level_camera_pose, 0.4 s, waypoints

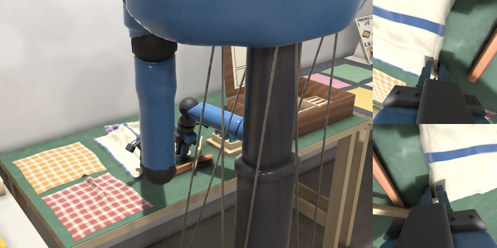R -29 857 1564, -15 97 20, -56 -25 79, 19. L -159 856 1471, -15 97 20, 57 25 -79, 23. Base. Camera 1678, 0 42 91, 100 1 0
R493714641485597520444475579019 L460714618485597520557525421023 B500500500

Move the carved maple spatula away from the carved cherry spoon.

R494714640485597520444475579024 L461714617485597520557525421024
